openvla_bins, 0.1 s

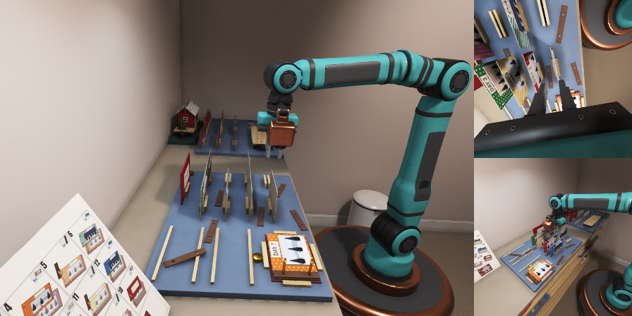R 110 -14 895, -5 92 38, 100 5 2, 24. Base. Camera 532, 5 -92 -38

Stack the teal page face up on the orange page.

121 125 145 128 128 128 55 128 128 128
